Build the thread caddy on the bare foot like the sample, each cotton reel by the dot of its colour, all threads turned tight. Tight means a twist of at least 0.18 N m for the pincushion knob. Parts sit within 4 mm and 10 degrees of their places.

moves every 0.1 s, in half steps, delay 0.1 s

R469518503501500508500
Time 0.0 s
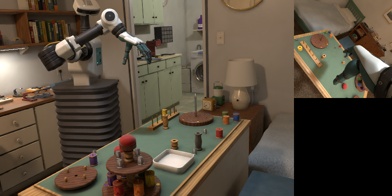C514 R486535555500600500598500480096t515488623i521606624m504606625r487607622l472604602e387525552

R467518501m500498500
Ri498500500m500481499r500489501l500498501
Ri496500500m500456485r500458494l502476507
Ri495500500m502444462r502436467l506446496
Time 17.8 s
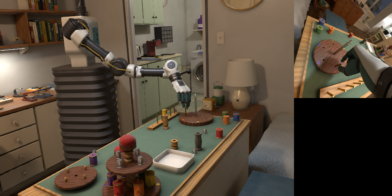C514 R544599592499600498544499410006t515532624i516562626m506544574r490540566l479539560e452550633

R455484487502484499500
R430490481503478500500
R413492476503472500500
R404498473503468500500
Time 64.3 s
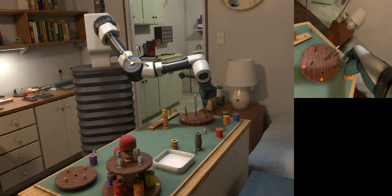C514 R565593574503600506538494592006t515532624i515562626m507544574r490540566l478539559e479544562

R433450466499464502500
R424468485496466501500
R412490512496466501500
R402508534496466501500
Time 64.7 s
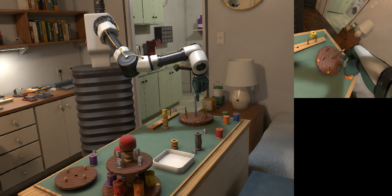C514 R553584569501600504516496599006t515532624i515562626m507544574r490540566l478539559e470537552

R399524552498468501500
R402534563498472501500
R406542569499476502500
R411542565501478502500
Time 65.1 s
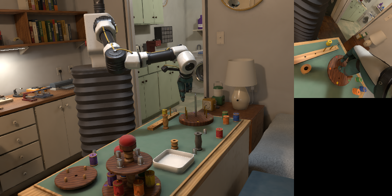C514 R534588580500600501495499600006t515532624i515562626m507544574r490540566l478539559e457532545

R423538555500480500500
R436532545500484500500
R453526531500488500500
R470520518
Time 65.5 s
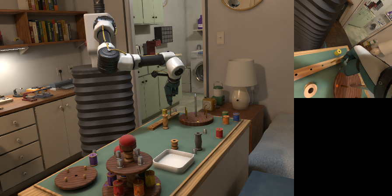C514 R521595591500600500483500599006t515532624i515562626m507544574r490540566l478539559e451534544

R481514506
hold
R494502495
R496500495500498500500
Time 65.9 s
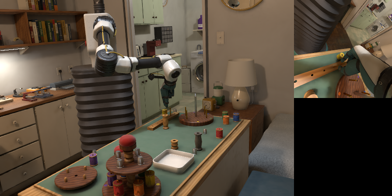C514 R518597593500600500481500598006t515532624i515562626m507544574r490540566l478539559e450535545

hold
hold
hold
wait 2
R495516497
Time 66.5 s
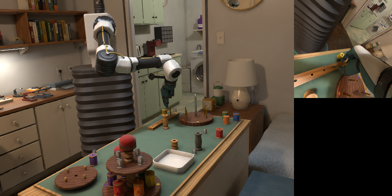C514 R518597593500600500481500598006t515532624i515562626m507544574r490540566l478539559e450535545

R495530497
R495540497502502499500
R497540497
R497534497
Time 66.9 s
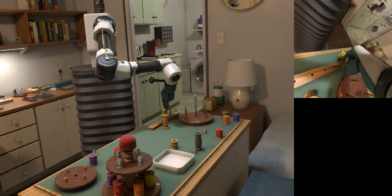C514 R518604593500600500482500598006t515532624i515562626m507544574r490540566l478539559e449542549

R497526497
hold
hold
hold
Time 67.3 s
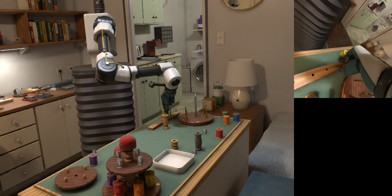C514 R518607593500600500482500598006t515532624i515562626m507544574r490540566l478539559e448545552

Rt500505500i501493500
hold
Rt500505500i501493500
Rt500505500i501493499
Rt500505500
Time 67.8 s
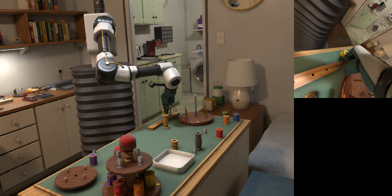C514 R518607593500600500482500598000t515536625i516556626m507544574r490540566l478539559e448545552

Rt500503499
Rm500500498r500500498l501500498
Ri501496498m500500497
Rr500500497l501500497
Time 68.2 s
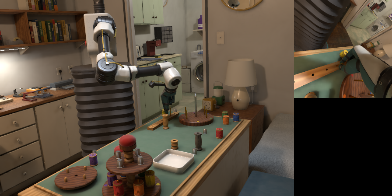C514 R518607593500600500482500598000t515536625i516554626m507544573r490540564l479539558e448545552

Rm500500497
hold
hold
R497494497
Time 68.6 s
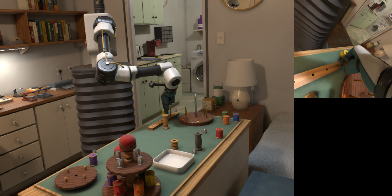C514 R518607593500600500482500598000t515536625i517554625m507544570r490540562l479539556e448545552

R497486497
R496478495
R497476497t502504499
R503470497500504500500
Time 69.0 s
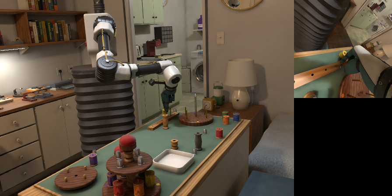C514 R518603593500600500482500598000t515537625i517554625m507544570r491540562l479539556e449542549

R515466500500510500500
R531454499500520500500
R545444503502528499500
R556438504502536499500
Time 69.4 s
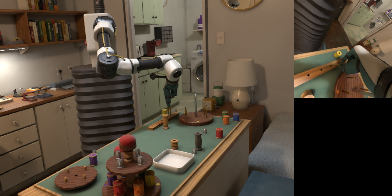C514 R525594594500600500493500600000t516537625i517554625m507544570r491540562l479539556e452536546

R561442507500538500500
R564458505500540500500
R565476507500540500500
R565498507502542499500
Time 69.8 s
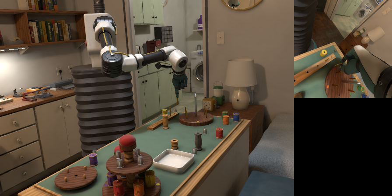C514 R538585596500600500520500598000t516537625i517554625m507544570r491540562l479539556e458539549

R566516509501540498500
R563534508499538498500
R559542507499534498500
R550542506500530500500
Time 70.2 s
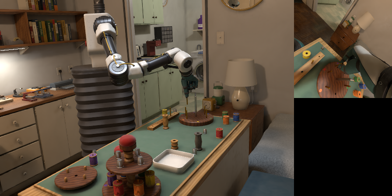C514 R551590598500600500544500590000t516537625i517554625m507544570r490540562l479539556e463552562

R539538503500524500500
R523532501499516498500
R512526498499510498500
R505514496
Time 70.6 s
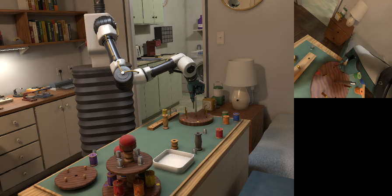C514 R557596600500600501555500583000t516537625i517554625m507544570r491540562l479539556e466558570

R501506496
hold
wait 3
Rt500504499
hold
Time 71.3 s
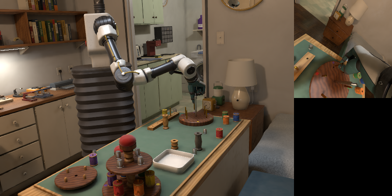C514 R558596600500600500556500583000t516537625i517554625m507544570r491540562l479539556e466558571

hold
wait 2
R498502494
hold
hold
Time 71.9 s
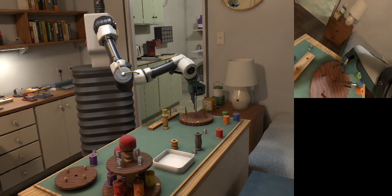C514 R558596599500600500556500583000t516537625i517554625m507544570r491540562l479539556e466558571

R496502495
hold
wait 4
R497504497
R497508497498502499500
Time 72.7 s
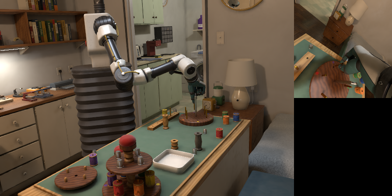C514 R558596599500600500556500583000t516537625i517554625m507544570r491540562l479539556e466558570

R495512497
R495514497498500499500
R495514497498500499500
R496514495498500499500
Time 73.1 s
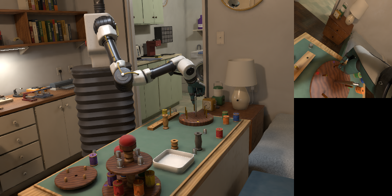C514 R557598599501600498556501583000t516537625i517554625m507544570r491540562l479539556e465559572

R496514495498500499500
R496514495498500499500
R497512497498500499500
R497508497
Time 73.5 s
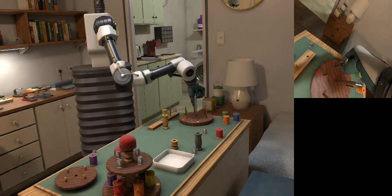C514 R557601599502600497556502583000t516537625i517554625m507544570r491540562l479539556e465560573

R498506499
R499506496
R499506496
R501506496
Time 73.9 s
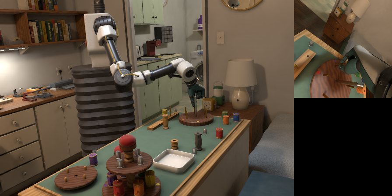C514 R557601599502600496556502583000t516537625i517554625m507544570r490540562l479539556e465561574

R499506496
R499508496
R497510497
R497512497
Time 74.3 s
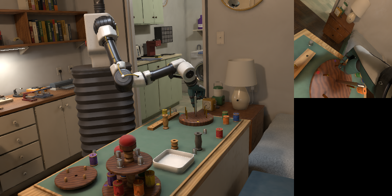C514 R558603599502600496556502583000t516537625i517554625m507544570r491540562l479539556e465561574

R497510497
R496510495
R497510497
R497512497
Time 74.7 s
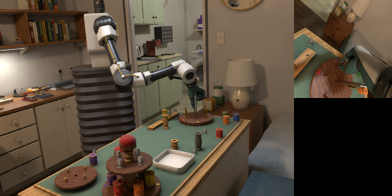C514 R558604599502600496556502583000t516537625i517554625m507544570r491540562l479539556e465561575

hold
hold
hold
Rt500502500i500498500
Rt500501500i500499500
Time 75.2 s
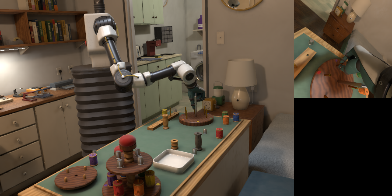C514 R558605599502600496556502583000t516537625i517555626m507544570r491540562l479539556e465562575

Rt500498500i500502500
Rt500495500i500504500
Rt500494499i499507499m500500501r500500501l500500501
Rt500496500m500500503r500500502l500500502
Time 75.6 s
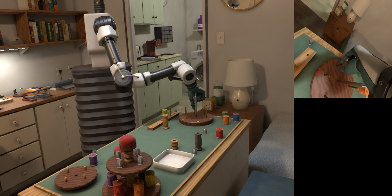C514 R558605599502600496556502583003t515533625i516558626m507544570r491540562l479539556e465562575

Rt500499500i499504500m500500502
Rm499500502r500500502l500500502
Rm499500502r500500502
hold
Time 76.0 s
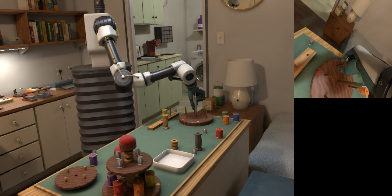C514 R558605599502600496556502583006t515532625i516562626m506544573r491540565l479539559e465562575

Rl500500501
hold
hold
hold
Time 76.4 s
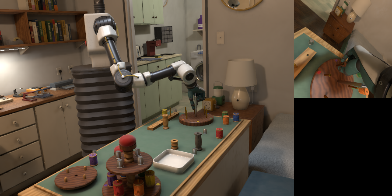C514 R558605599502600496556502583006t515532625i516562626m506544574r491540566l479539560e465562575

hold
R497490497
R497476497
R496470495
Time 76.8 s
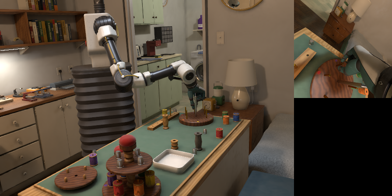C514 R557603600502600496556502583006t515532625i516562626m506544574r491540566l479539560e465561574

R491472497500498500500
R474480497500492500500
R452486500502484499500
R427492499502476501500
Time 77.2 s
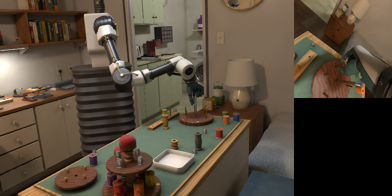C514 R553598600502600496552502585006t515532625i516562626m506544574r491540566l479539560e462559569

R408494501502470501500
R398496502503466503500
R401498503505466503500
R413502502505470503500
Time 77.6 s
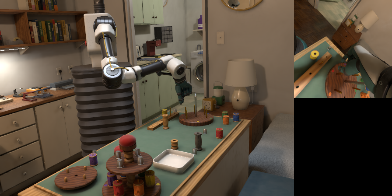C514 R536597601501600498533501594006t515532625i516562626m506544574r491540566l479539560e451549556

R429504499502476501500
R449506497502484501500
R465508496502490501500
hold
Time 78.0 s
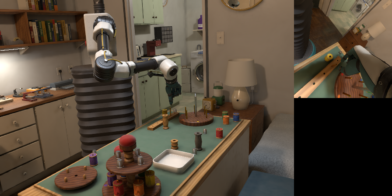C514 R525597602501600500521500598006t515532625i516562626m506544574r491540566l479539560e447541549

R490504495
hold
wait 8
R497500497
hold
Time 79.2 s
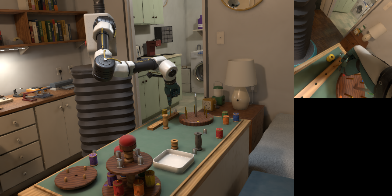C514 R525598602500600500521500598006t515532625i516562626m506544574r491540566l479539560e446541549

hold
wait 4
R494514494500498500500
R492528494
R494540495
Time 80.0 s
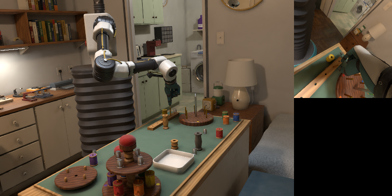C514 R525599602500600500520500598006t515532625i516562626m506544574r491540566l479539560e446544551

R495540497
R497532497
R496524495
R496514495
